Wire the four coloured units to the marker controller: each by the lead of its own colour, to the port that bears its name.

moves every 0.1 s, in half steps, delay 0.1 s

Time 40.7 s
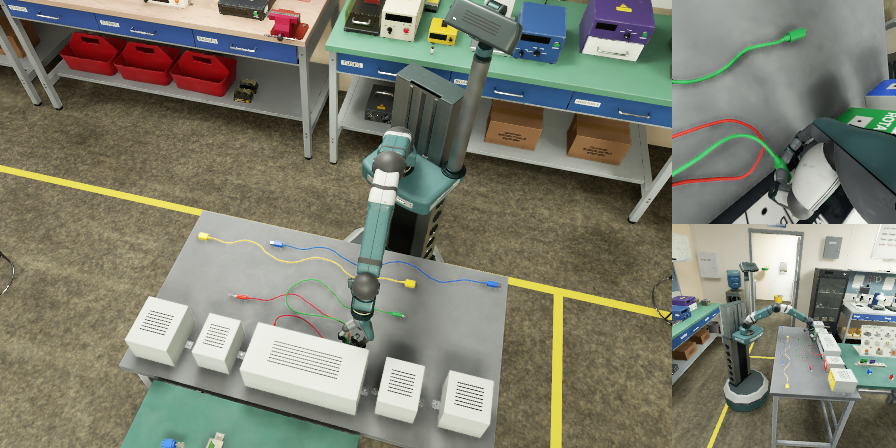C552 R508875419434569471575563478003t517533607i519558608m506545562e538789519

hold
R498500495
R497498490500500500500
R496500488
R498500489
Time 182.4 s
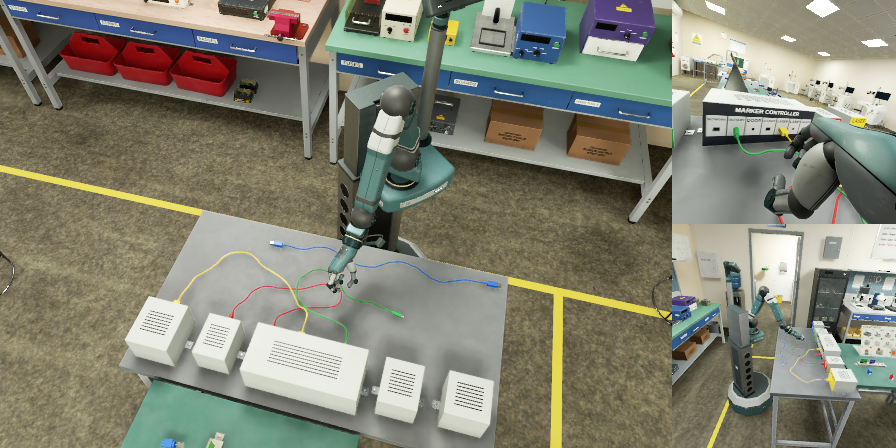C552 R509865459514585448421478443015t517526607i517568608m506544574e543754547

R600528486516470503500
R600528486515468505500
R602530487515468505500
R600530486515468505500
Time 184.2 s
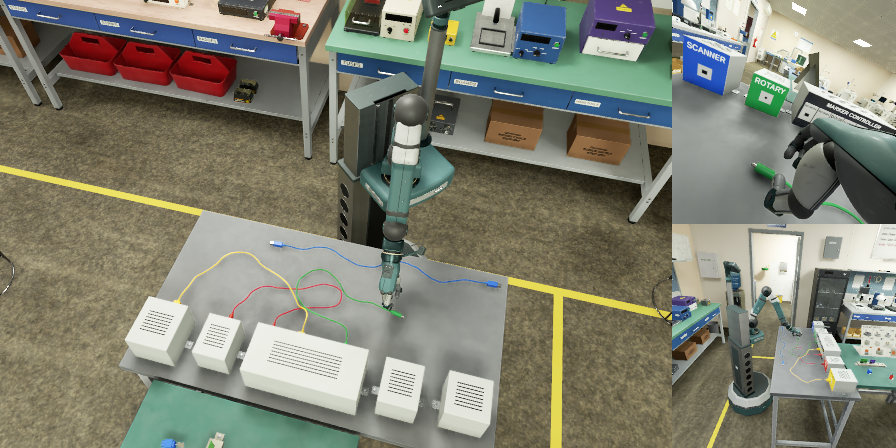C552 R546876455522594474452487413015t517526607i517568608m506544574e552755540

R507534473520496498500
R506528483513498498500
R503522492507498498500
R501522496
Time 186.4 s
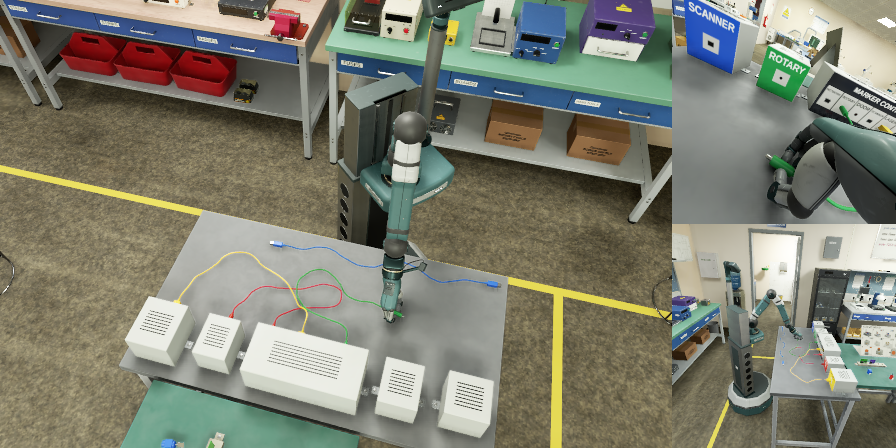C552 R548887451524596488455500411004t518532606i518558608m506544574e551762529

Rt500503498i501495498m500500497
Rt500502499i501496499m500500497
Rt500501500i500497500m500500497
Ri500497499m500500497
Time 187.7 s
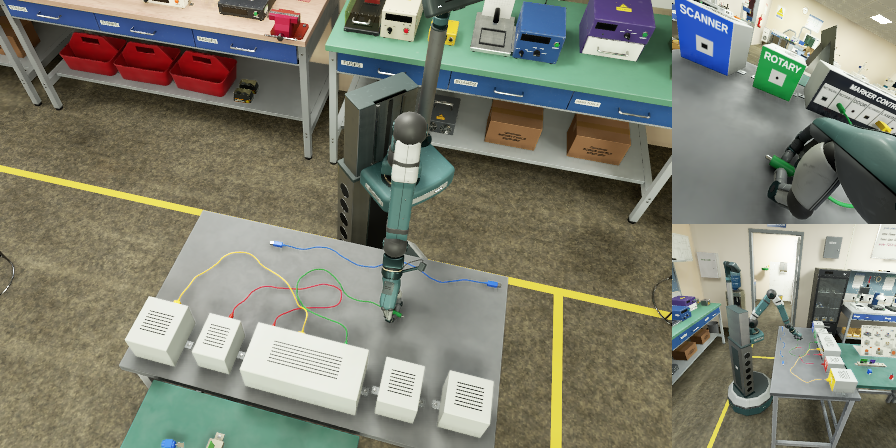C552 R548887451527595484450500414003t518533606i518558608m506544567e551762529

R499502502485526478500
R499504502482524479500
R499504502482524479500
R501504503480522478500i501496498
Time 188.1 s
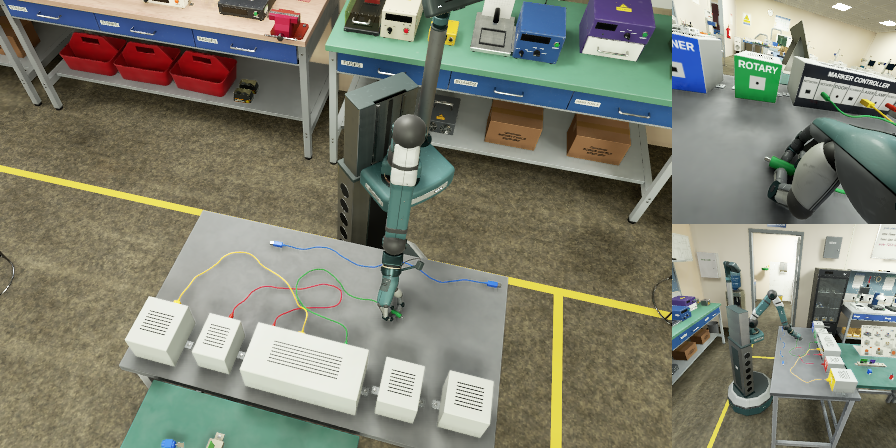C552 R548887450537587467434499425003t518533606i518558608m506544567e551763527

R502504501480520478500t500502499
R500506500478520478500m500500499
R500504500478518479500m500500498
R499504502485510488500
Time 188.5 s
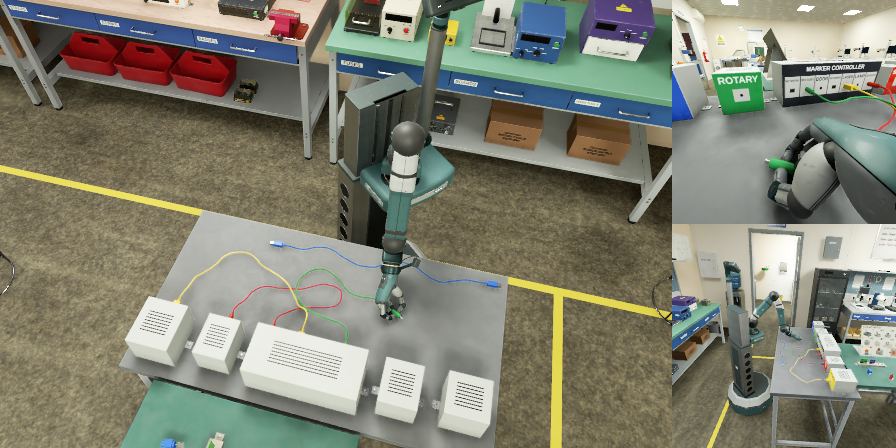C552 R549887450544573448423500436003t518533606i519558608m506544566e550766523

hold
hold
hold
Rt500507497i501492496
Rt501513493i502487492
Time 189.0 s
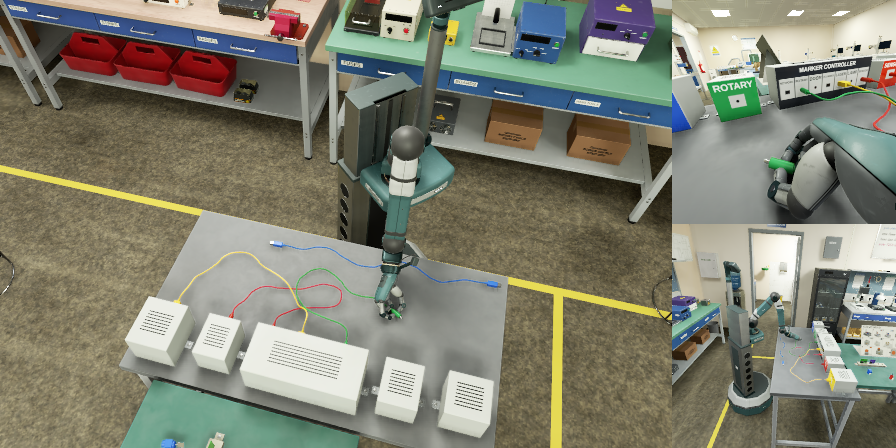C552 R549887450544569443421500438002t518533606i519558608m507544565e550768521

Rt502517491i504484490m500501499
Rt502517491i502484490
Rt502517490m500501499
Rm500500499
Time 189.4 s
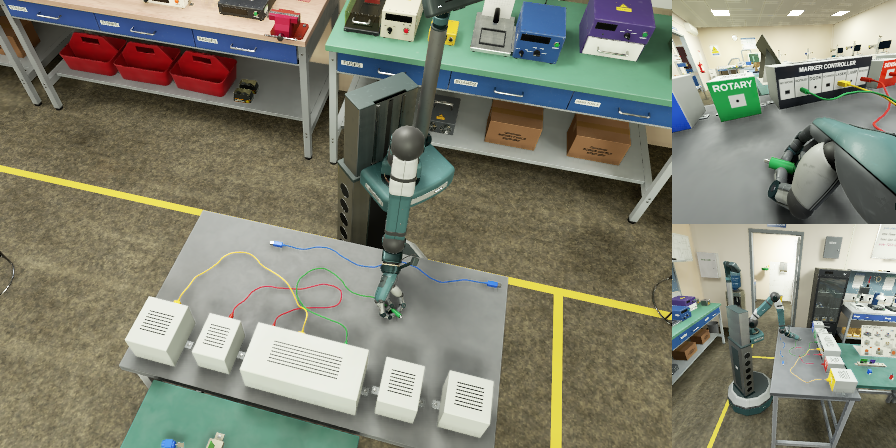C552 R549887450544569443421500438002t518534606i519556607m507545564e550768521

R501500496501500498500
R502484488503506491500
R504468476507510481500t502515492i503485492m500500499
R503464467510514478500t501511494i502489494
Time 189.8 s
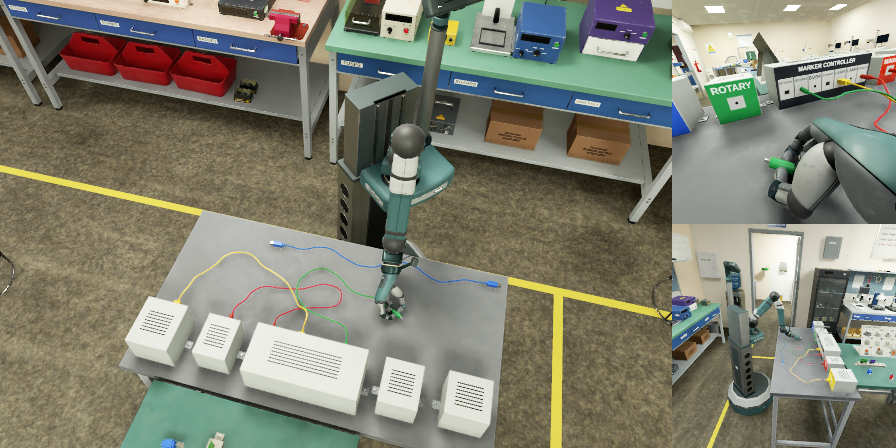C552 R549885448546568443420505440002t518534606i519557607m507545563e550767522

R502466463510514476500t501507497i502492497m500501499
R501470460510516476500
R502470458510518476500i501492496
R503472456511518474500t501509495i501490494
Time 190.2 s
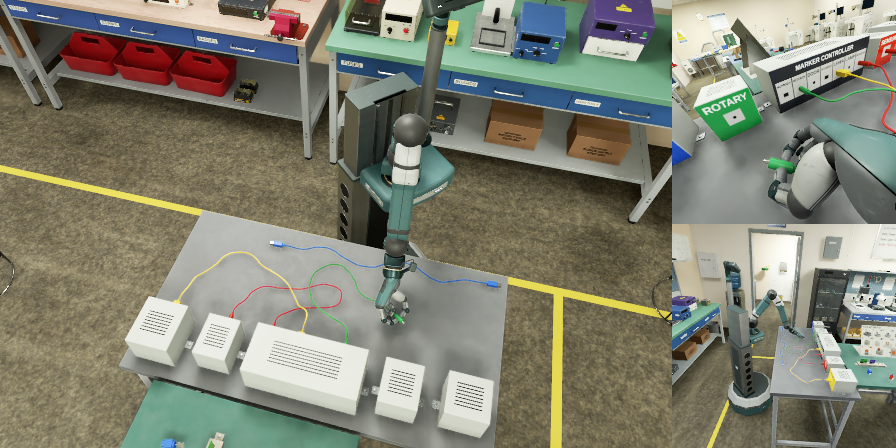C552 R550877440552564443416524451003t518534606i520557609m507546562e552762528

R501472454511520474500t501510494i501489493m500499500
R499474453510520476500t501512493i502487492
R501480456512522477500t502514493i503486492
R503486456512522477500t502515492i503485491
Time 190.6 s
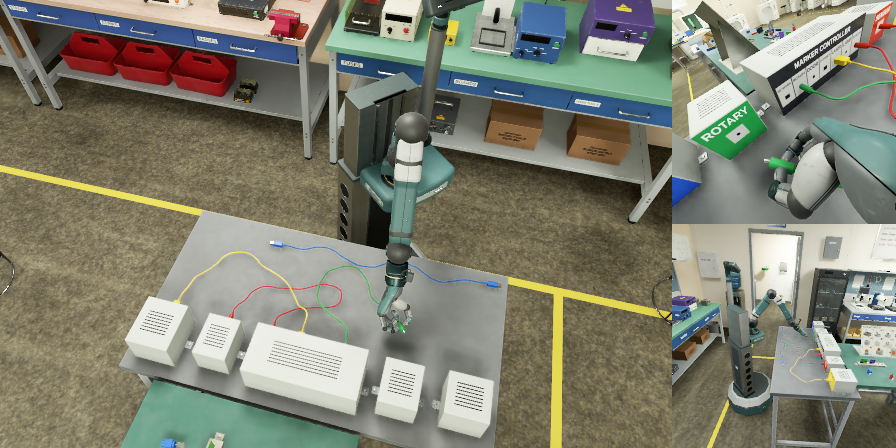C552 R551872429554559440416543467002t518534606i519557608m507545562e552762528

R504490459512522477500t502517490i504483489
R505496461512524477500
R504500463514524479500
R505506468514524479500
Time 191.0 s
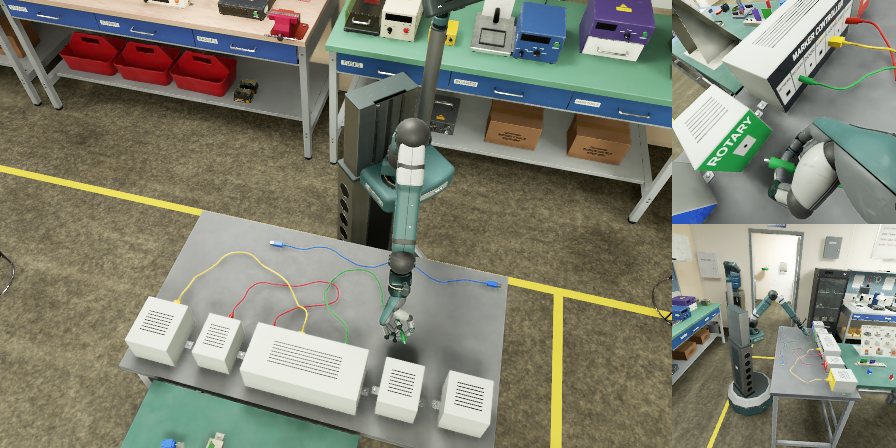C552 R552870420553555436421560487002t518534606i519556608m507545562e553764525

R506510470513524481500
R509518474513526481500
R509522475513526481500
R509522475514526484500
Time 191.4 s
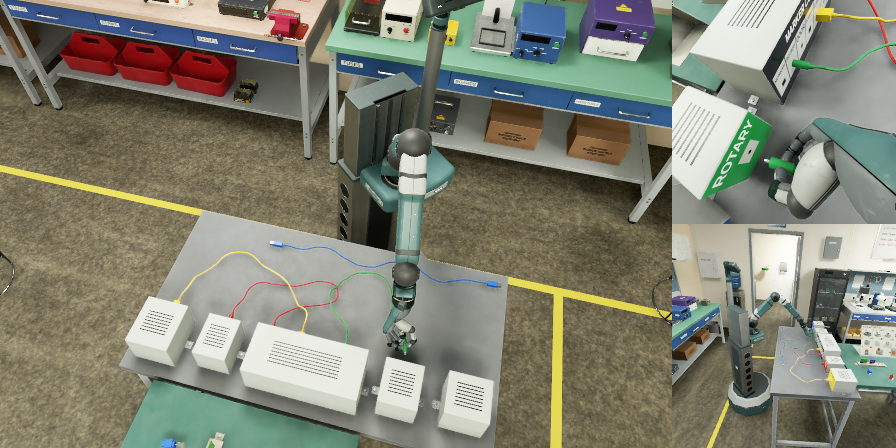C552 R553873414549555432431572508001t518534606i519556608m507545562e554769519

R508520477514524486500t502513493i503487492
R505514487508516490500t501509496i502491495m500501499
Rt501507497i502492496m500501500
hold
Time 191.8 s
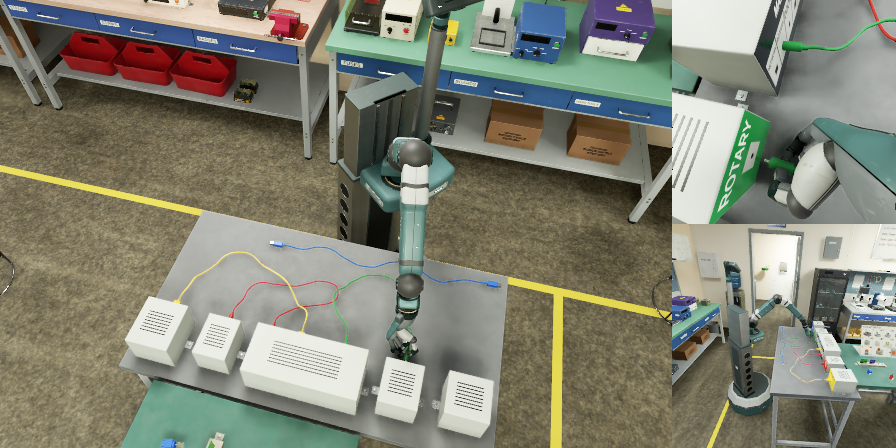C552 R554877410543556429440576523002t518534606i519557608m507545562e555773514

Rm500500501
R501500498502500501500i501491495
R497498490506498502500
R493498483509494503500
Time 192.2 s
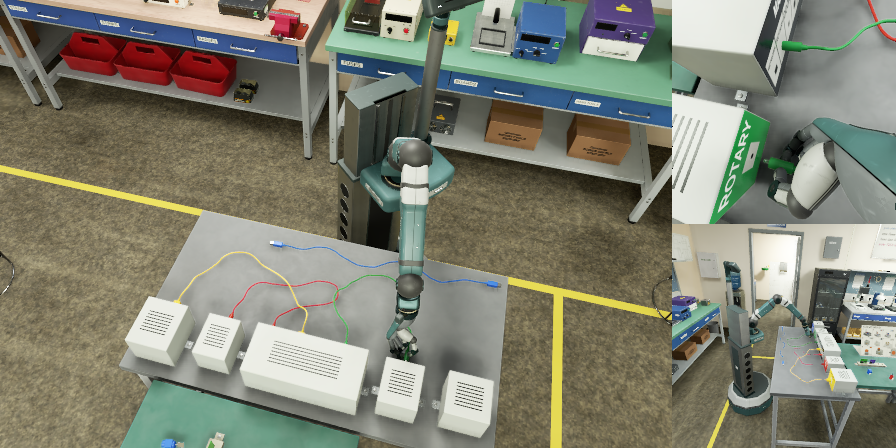C552 R554876410543557430439576524003t518534606i520557608m507546562e555774514

R494500487
R498500495
hold
hold
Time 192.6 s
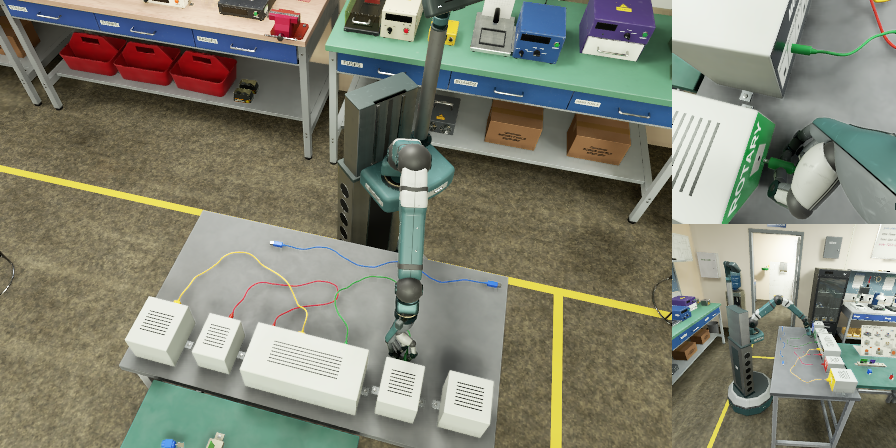C552 R553876408544560433438574525003t518534606i520557608m506546562e554776512

R498500495504502499500
R497500490509502499500
R496500486
R496500486
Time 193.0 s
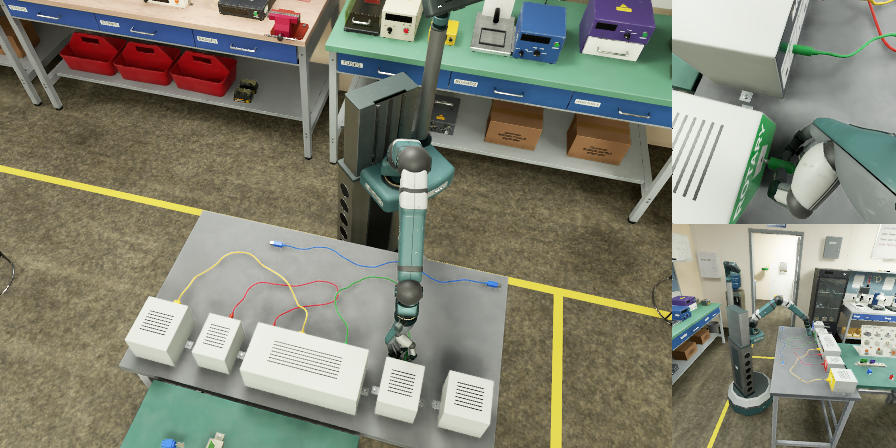C552 R553876406544562435438574528003t518534606i520557608m507546562e554777511

hold
Rt502509496i501490494
Rt502511495i501488493
Rt503513494i502487492
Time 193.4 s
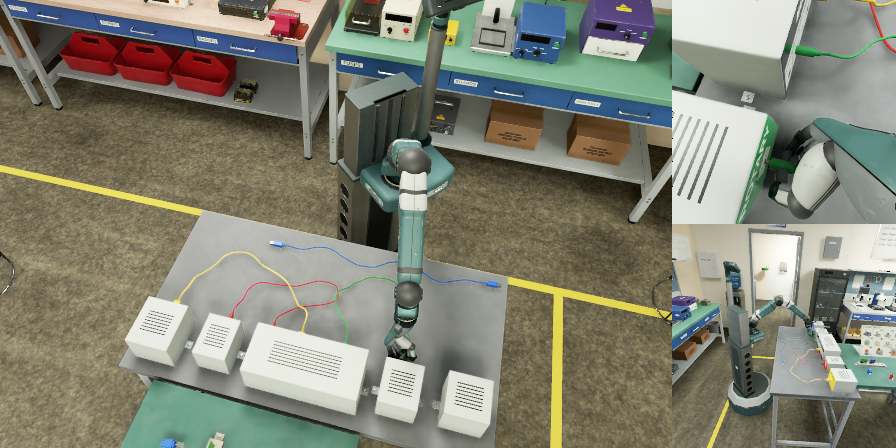C552 R553876406544562435438573528002t517534606i520557608m507546562e554778510

R499502496498502499500t503516492i501485490
R500502494495510496500t504517490i503483489
R500502494489518494500
R500502494486520491500i503484490
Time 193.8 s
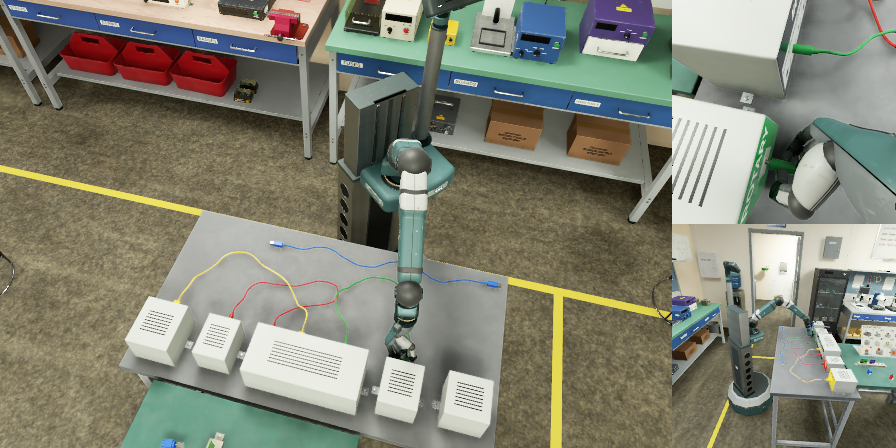C552 R553876405542559431441575529002t516534606i519556607m507546562e554778510

R500502494484522490500
R500502494484522490500
R498500493486520491500
R498500495492512493500
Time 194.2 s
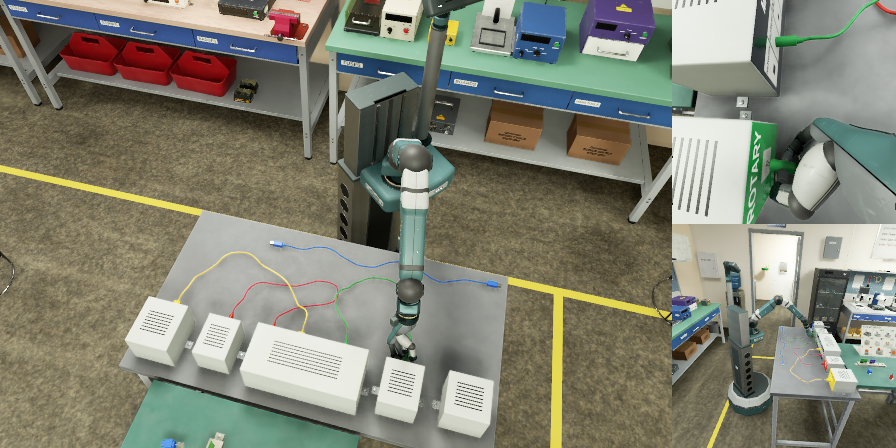C552 R553876404534548419451582528002t516534606i519556607m507546562e555776511

hold
hold
R496500494508494503500
R496498494514486507500
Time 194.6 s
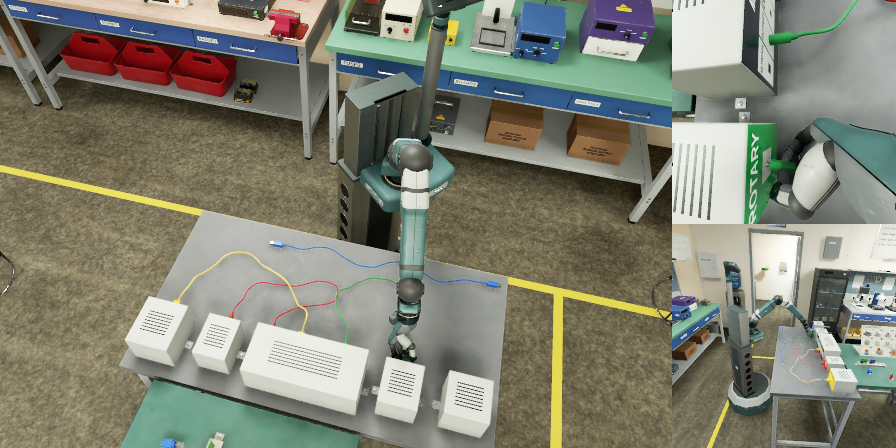C552 R553876404533546418453584528002t516534606i519556607m506546562e555776512

R494500492514486507500
R495500490513490505500
R494500487510496501500
R495502485
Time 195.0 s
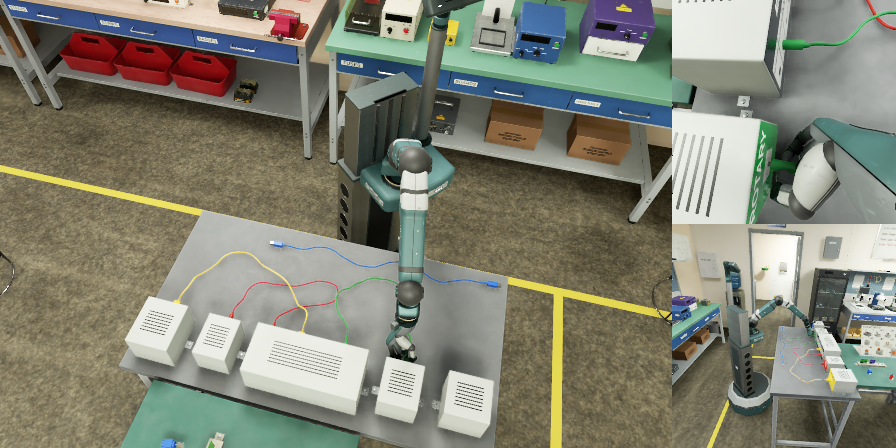C552 R552876404538556426447578532002t515534606i519556607m507546562e554778510

R496502486503502499500
R497502490t507518490
hold
hold
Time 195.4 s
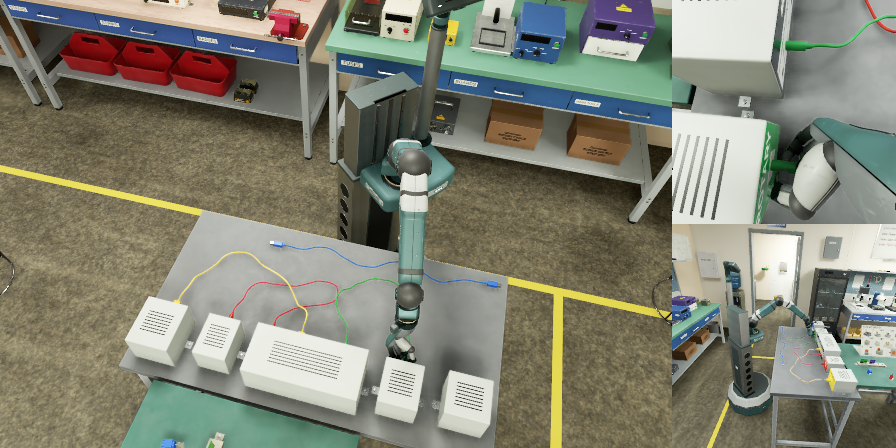C552 R552876403537557427447578534002t515534606i519556607m506546562e554779509

R497502490
R497500490
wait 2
R499500496497498501500
R499502502496496501500t508518489i503485491
R499500502496498501500
R500500500
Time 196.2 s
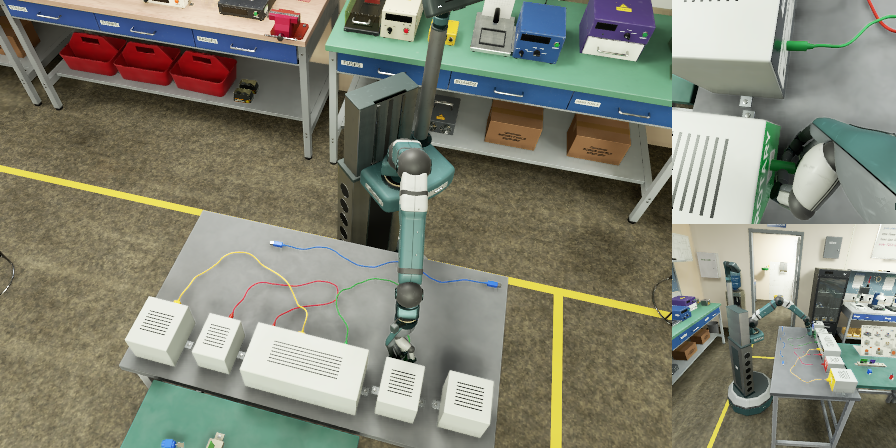C552 R552876403538556426446578532002t516534607i519556607m506546562e554778510

hold
hold
Rt504510495i502492496
Rt499500500i500499500
Rt500498500i500502500
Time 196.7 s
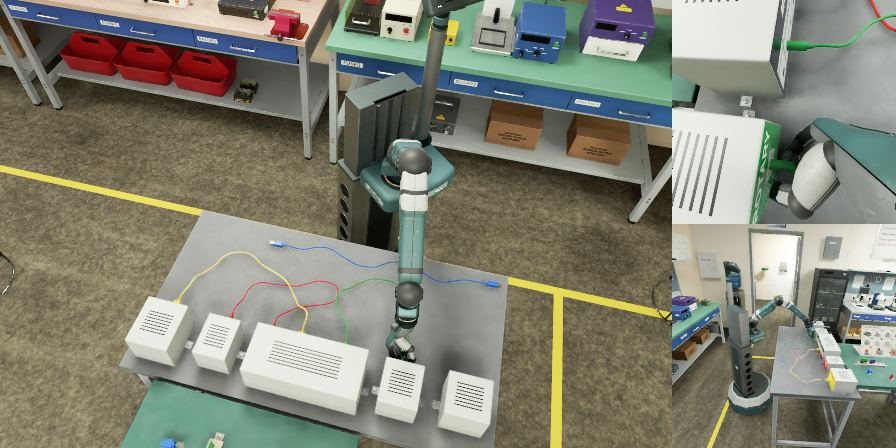C552 R552876403538556426446578531002t516534607i519557608m506546562e554778510

Rt500495501i499503499
Rt500490500i498510499m500499503
Rt501490501i498511500m500498507
Rt501497499i499507500m500498507
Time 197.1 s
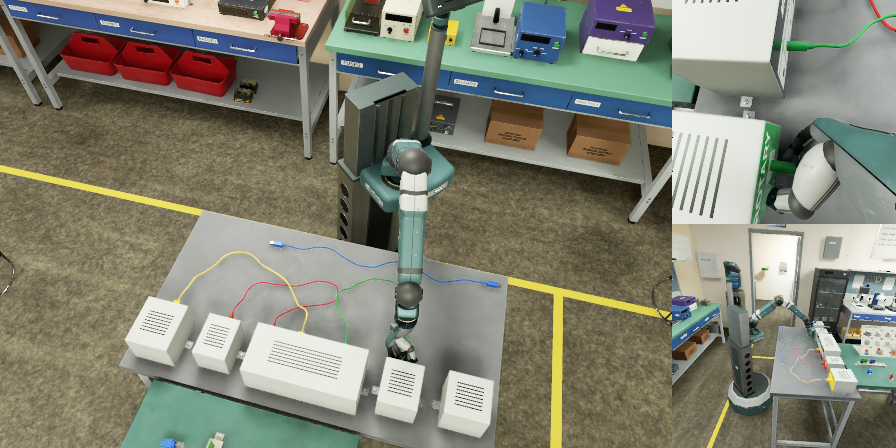C552 R552876403538555426446578531014t516526607i518564607m507545564e554778510

Ri500502500m500499507
Rt501503499m500500507
Rm499501506
R498500506m499501505
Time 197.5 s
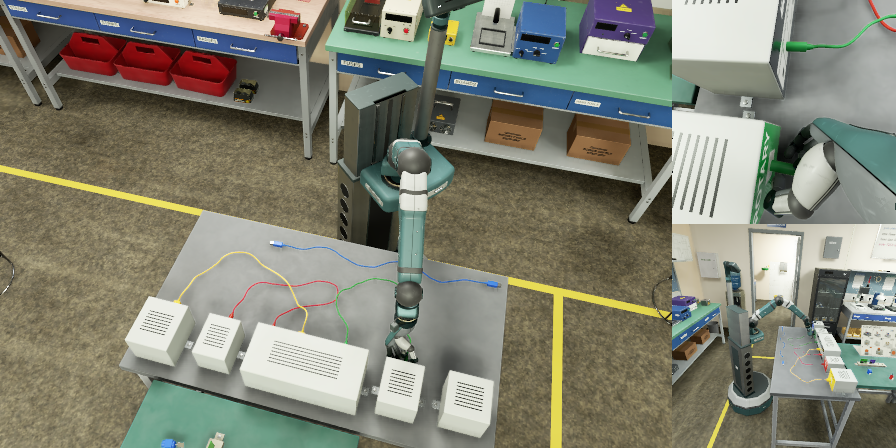C552 R552876403538555426446578531015t517525607i517568607m507543572e554778510

R496496518m499501505
R496488530500502500500
R497482539m501500500
R503480546500500500500m501500498
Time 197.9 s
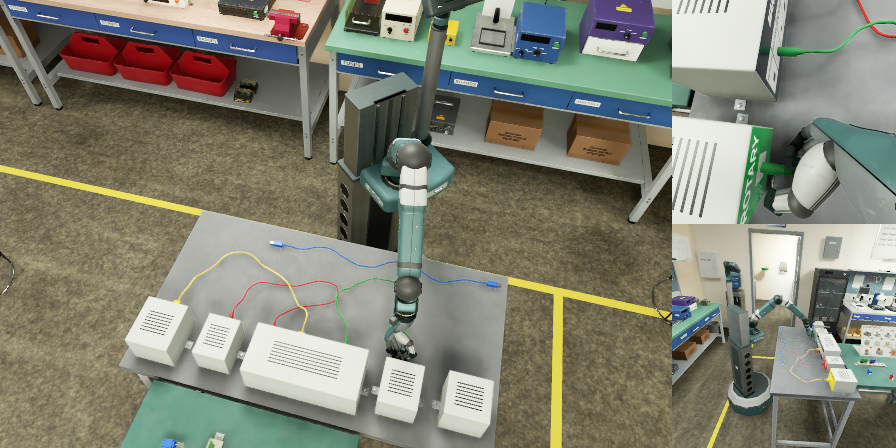C552 R551874408538555426446578531015t517526607i517568607m506544577e554775513

R510482550
R511486542
R505492521m500500499
R502498505502498501500
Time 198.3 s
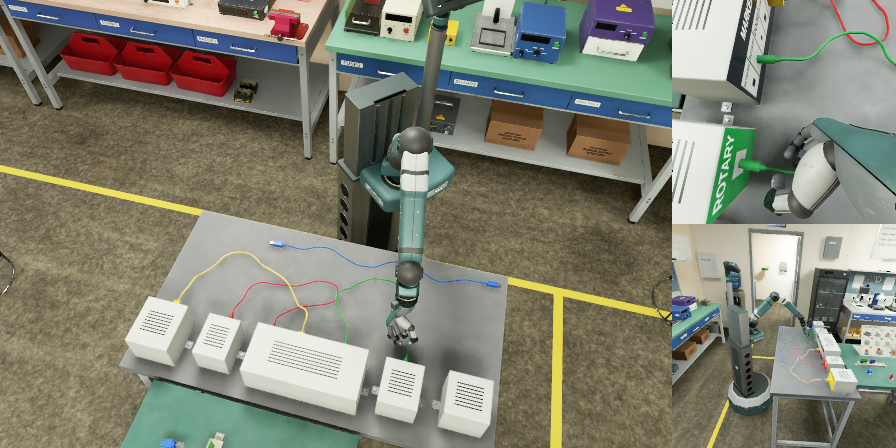C552 R553870417538555426446579531015t517526607i517568607m506544575e555768520

hold
R500500500500500500500
R497504490497496503500t500504500i500496501
R493512476491490507500
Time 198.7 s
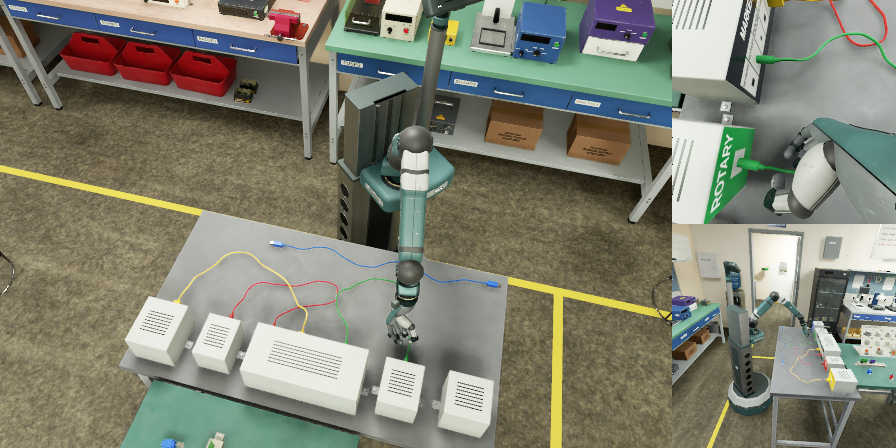C552 R553870417538555426446578531015t517526607i517568607m506544574e555767521

R494518468488486509500t500500499i500499500
R498516470489488507500t501506497i501494497m500500499
R504516476492490506500t500501500i500498500m499500500
R509516482t500504499i501493498m500500499
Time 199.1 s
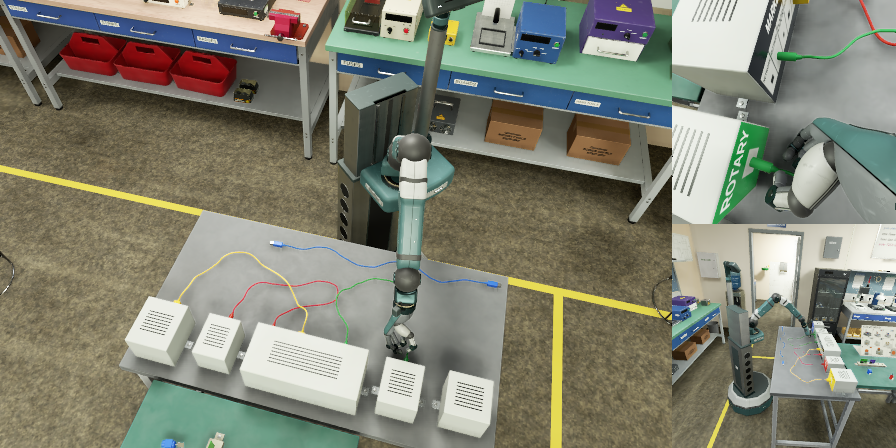C552 R552874411542552426439577520007t518531605i518563607m506544574e554771517

R509510486t500499501i500501501m500500501
R505504493500500500500
Rt500498501m500500501
hold
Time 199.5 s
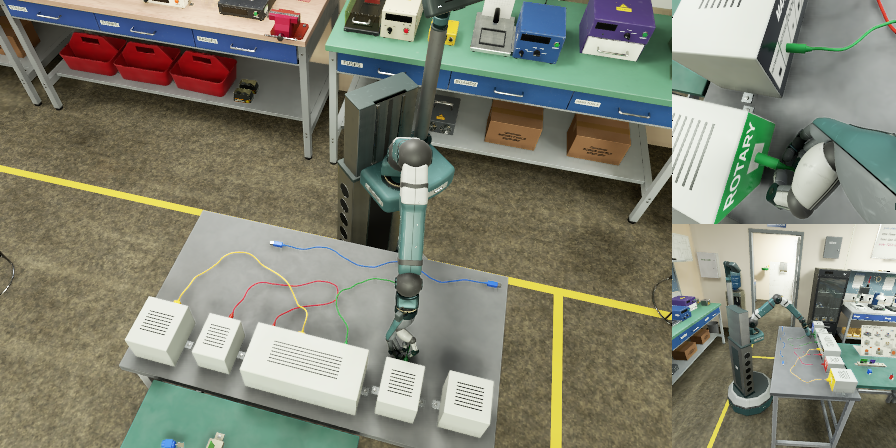C552 R554876409543552426439577518007t518531606i518563608m506544574e555773514

hold
Rt500505500i500495500
hold
Rt500504500i500495500
Rt500502500i501495500
Ri501495500
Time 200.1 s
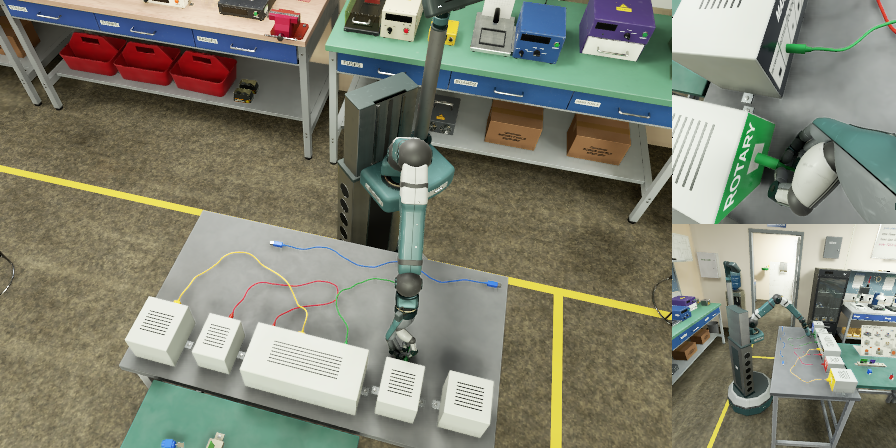C552 R554876409543552426439577518001t518535606i518559608m506543574e555773514

Rt500497500i501495500
Rt500500499i500498499
Rt501506496i501494495m500500497
Rt501509496i501493495
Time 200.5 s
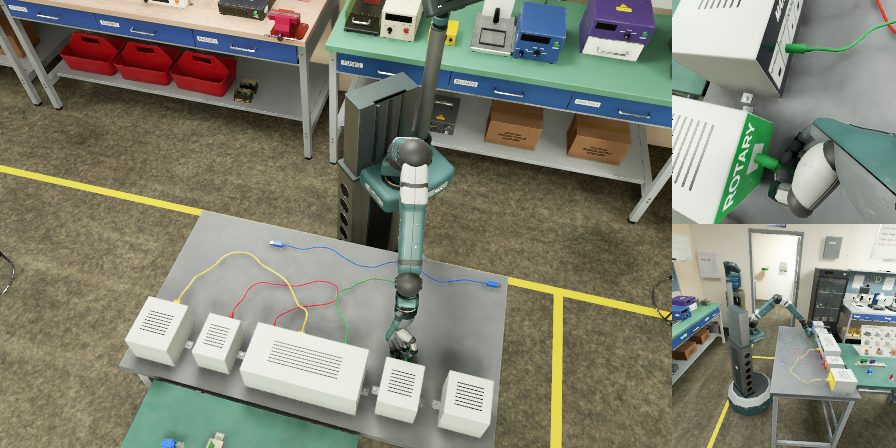C552 R554876409543552426439577518000t518534606i519554608m506543574e555773514

Rt501509496i502492495m500500497
Rm500500497
Rt501509496i501491495m500500497
R499498497t501511494i500489493m500500497
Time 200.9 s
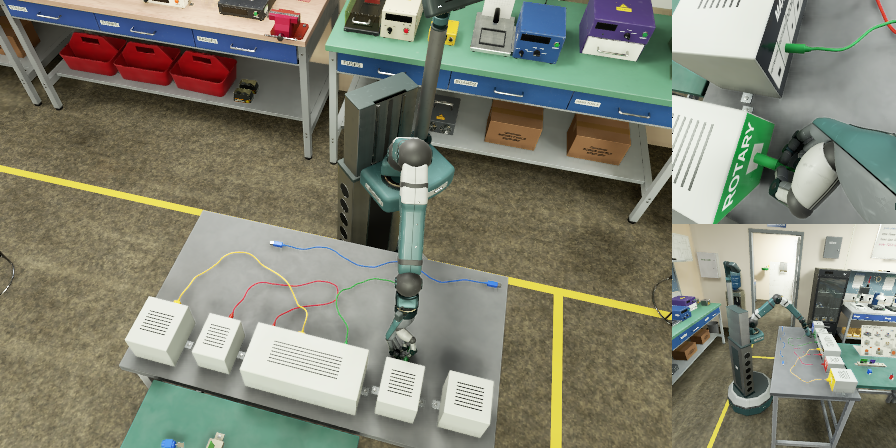C552 R554876409543552426439577518000t518536606i521554608m506544571e555773514

Rt501513493i501487492m500500497
R499500497t501509495i502490494m500500497
R496500492i502491495m500500497
R493500489t502511494i502488493m500500497
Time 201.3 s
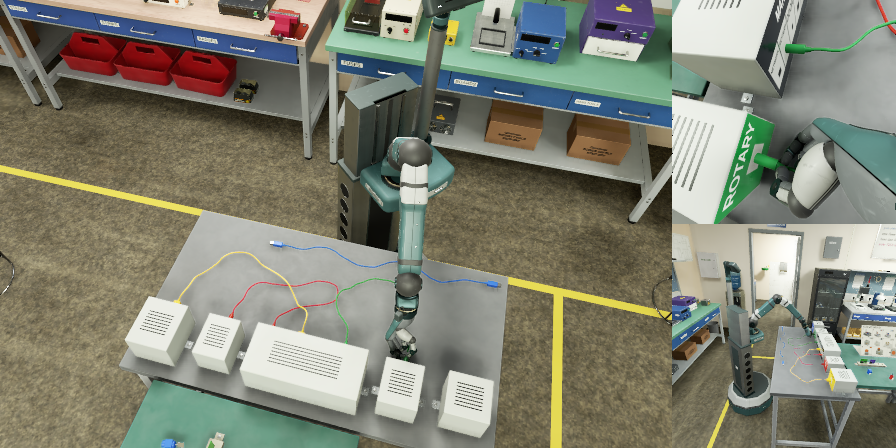C552 R554876409543552426439577518000t517536606i519554608m507544567e554773514

R493498485t502514493i501486491
R494498481t502516492i502485490m500501498
Rt503517490i503483488
Rt504519489i504482487
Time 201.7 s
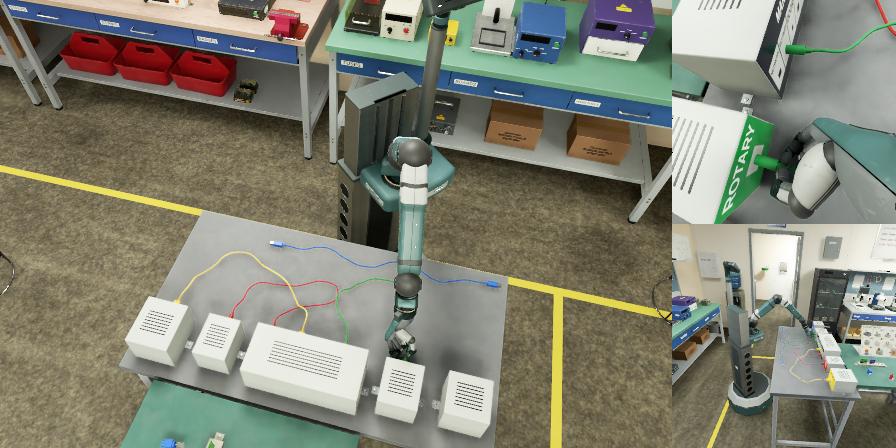C552 R553876409543552426438577518000t516537606i519554608m507544563e554774514

R495500483t504520488i504481486
hold
R497500484t504518489i504483488m500500501
R498498487t503508496i502494494m500499505
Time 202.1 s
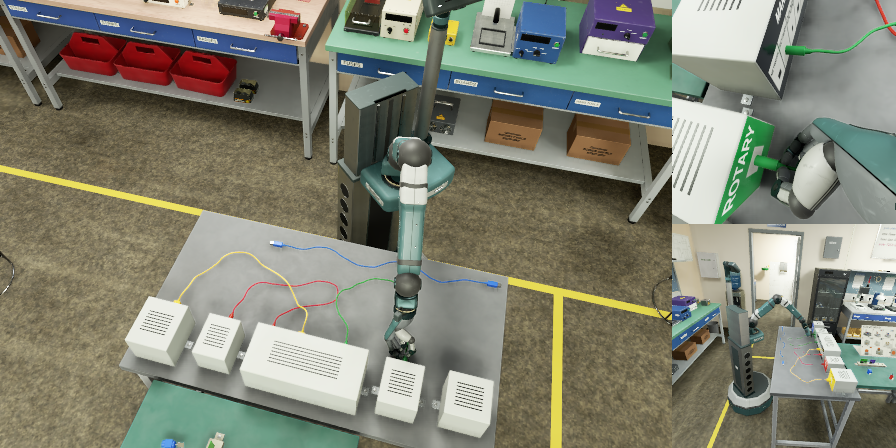C552 R553876409543552426438577518000t516537605i519554608m507545563e554774514

R501498490t502497500i499506499m500499510
R503498492t501492502i498511500m500500507
R503498497t501491503i498512501m500500506
R504498506t502491503m500500502
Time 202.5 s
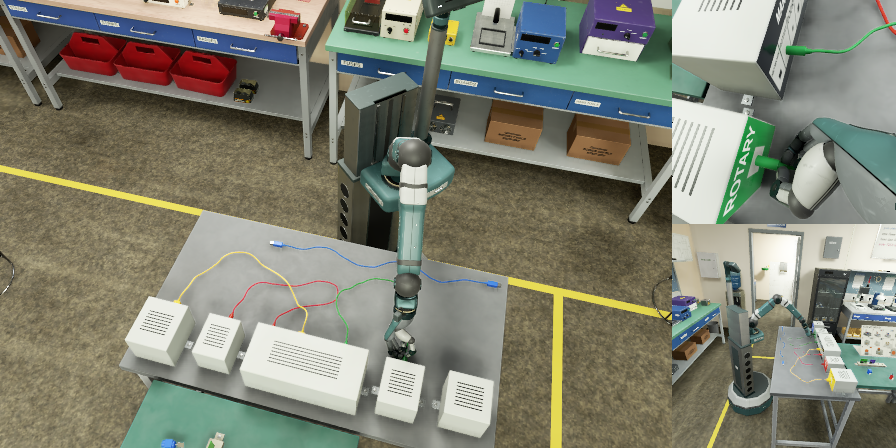C552 R553876408543552426439577518002t516535605i518559606m507544571e554774514

R502494513t502495501i500502501m500500502
R501492522t500500499i500499500
R500488530t500502499
R502484537
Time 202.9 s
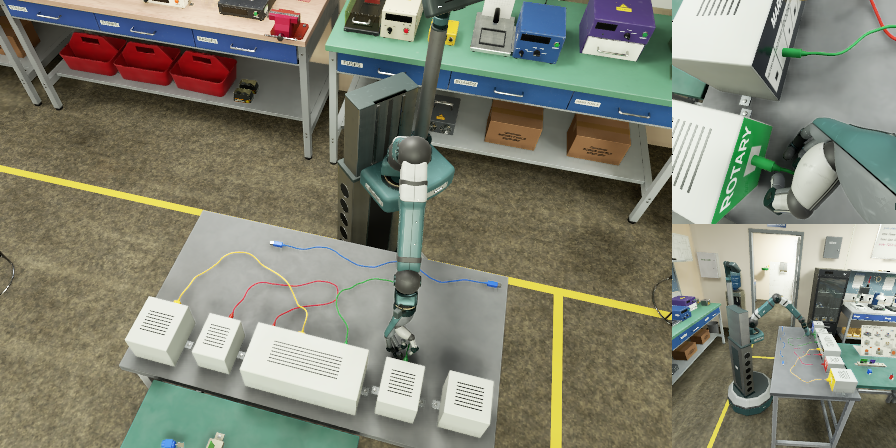C552 R553875411543552426439577518013t518527607i518566608m507544574e554771516

R504482544
R508482549
R509486541
R505494521
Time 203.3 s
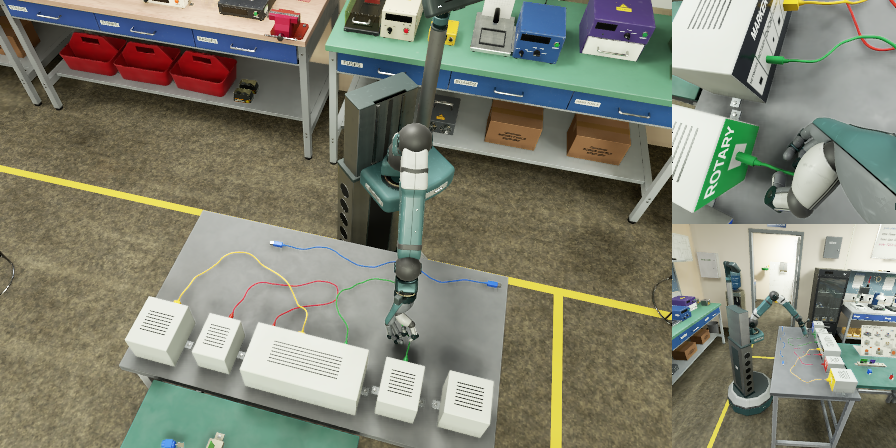C552 R554871420543552426439577518011t518529607i517565608m507544574e555765523

R503498503
hold
hold
Rt500500501i500501502
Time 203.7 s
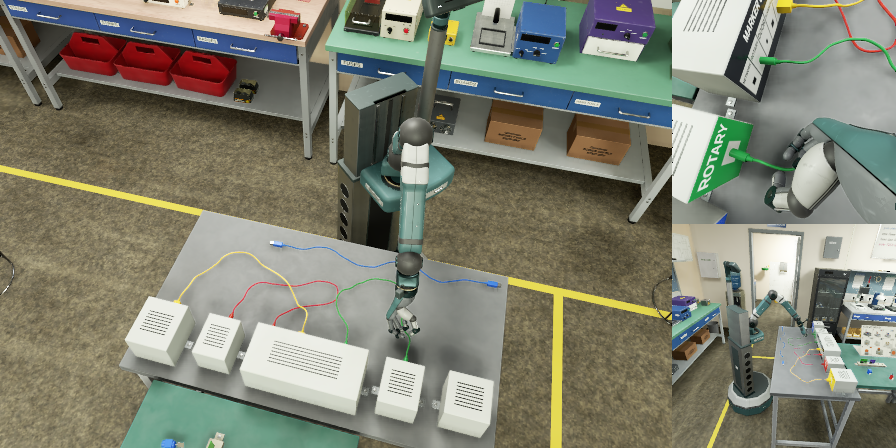C552 R555870423543552426439577518011t518529607i517565608m507544574e555764525

Rt500494508i498509511
Rt501479517i497524517
Rt500468516i498532513
Rt498468507i500525504
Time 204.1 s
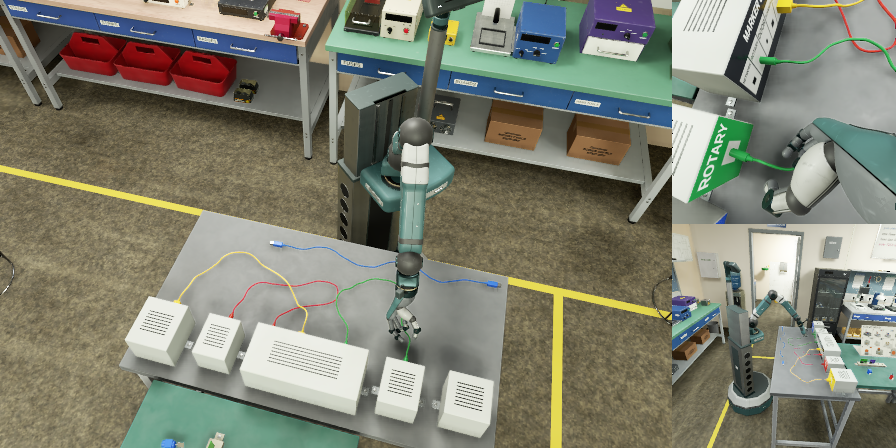C552 R555870423543552426439577518034t519515621i515584624m507544574e555764525

Rt497481500i501515499
Rt498491498
hold
hold
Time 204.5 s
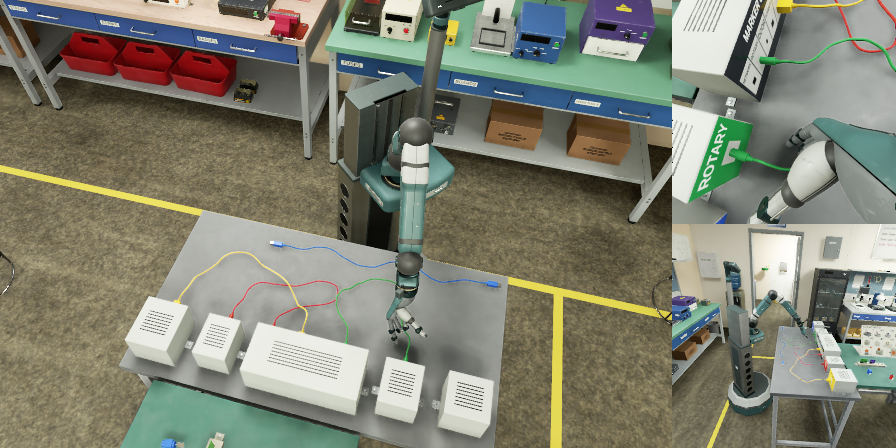C552 R555870423543552426439577518071t516489623i515605624m507544574e555764525

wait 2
R499498502499498502500t500501500i500498501
R497482514499486508500t500511501i500482502
R494466523497474516500t500514501i500483502
R492456529495470520500t499514501i500488500
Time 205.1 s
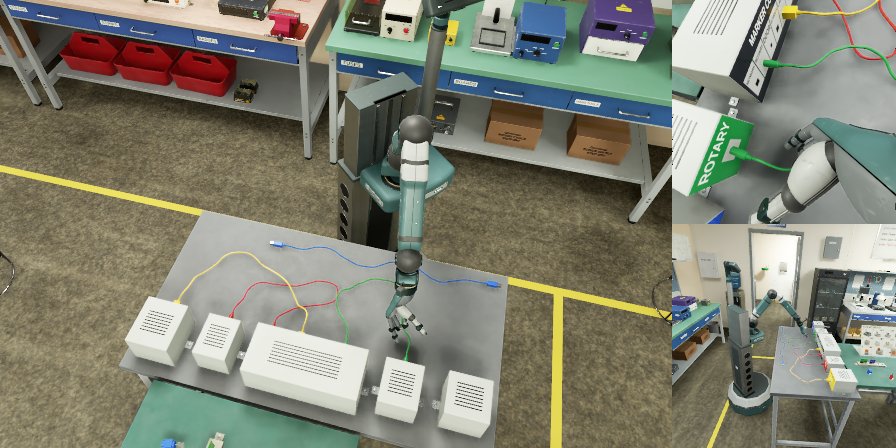C552 R554868425546553429434574513059t516495624i515594626m507544574e555763527

R494456530495470520500t499512500i500491499
R495458528497470520500t500512500i500490500
R495462526497470520500t500512500i500488500
R495466528496470522500t500511500i500488500
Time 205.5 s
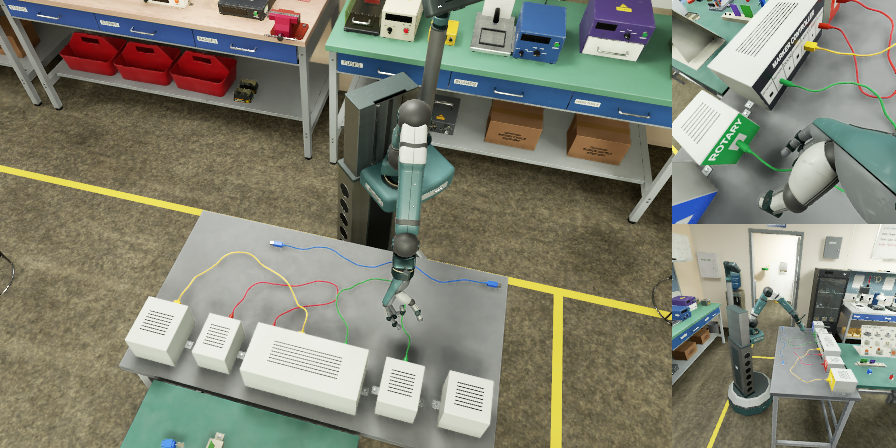C552 R553858432553559439423563494036t515511625i515580625m507544574e554757536

R495468528496470522500t500509500i500490500
R495474526496470522500t500509500i500495500
R497480527497472520500t500504499i500494499
R497484527499472521500t502522494i503475492m500500498
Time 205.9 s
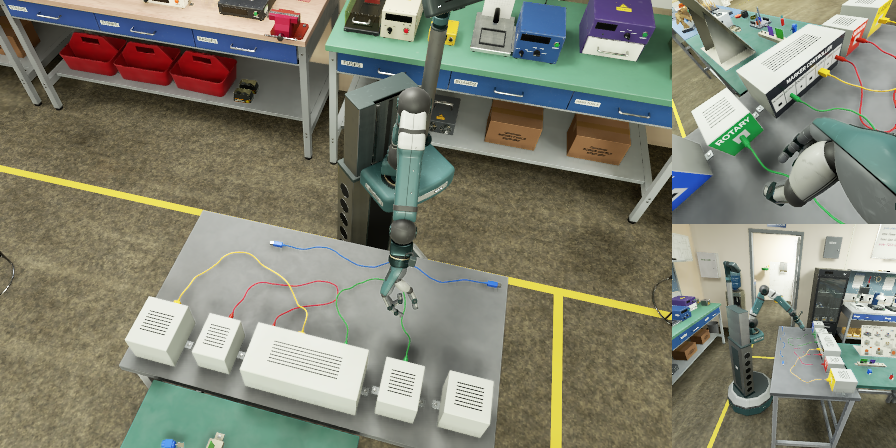C552 R552853438555566449417550474019t515523625i515569626m507544574e554753545

R497486527499472521500t501506499i501493499m499500500
R497490527498472523500t502519495i503485495m500500498
R497496527498472523500t499491503i498514504m500500501
R498498525496472522500
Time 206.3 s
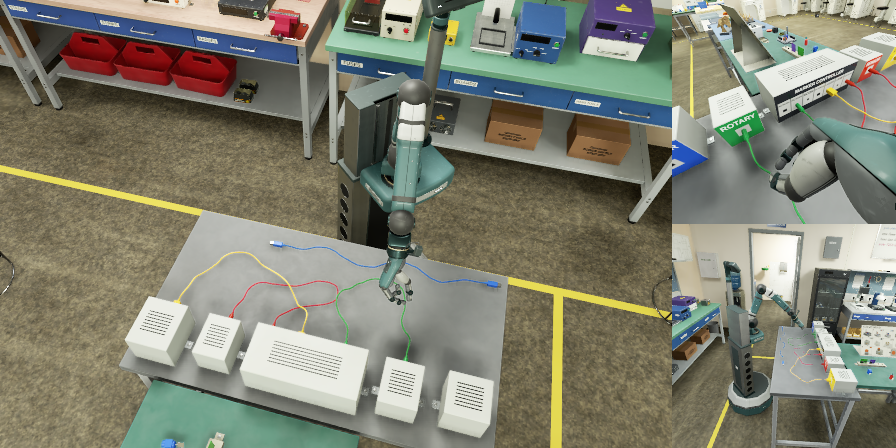C552 R551850444553574460418535456000t517539621i518552621m506544573e555751551

R498498525498474523500
R497498527498474523500m500500501
R497498527498474523500
R499498527498472523500
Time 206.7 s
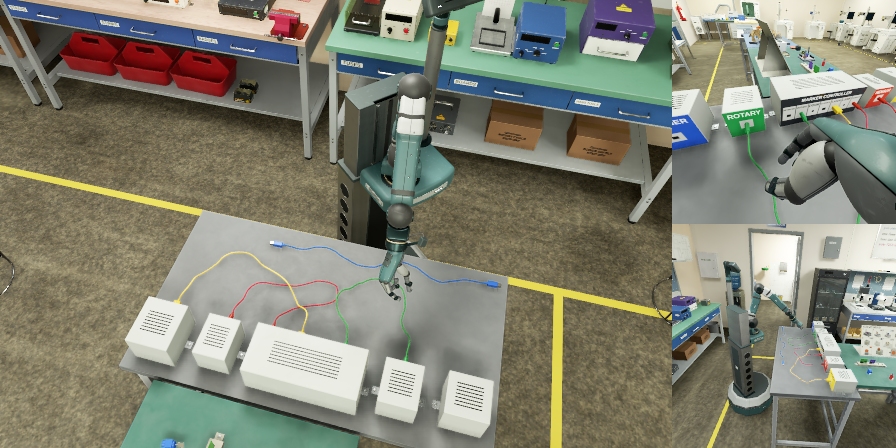C552 R550850450547582469424521439015t515526625i515567626m506544574e555750556

R500498525498472523500
R500498525500472523500
R499498527500472523500
R499498527498474525500
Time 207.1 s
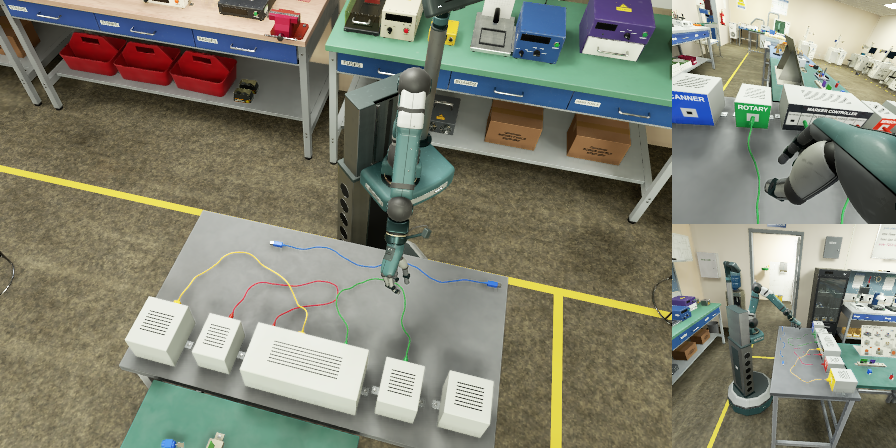C552 R549850456537590477436507424015t515525625i515567626m506544574e556749561

R499498527498474525500
R499498527500474525500
R499498527500474525500
R501500528500474525500
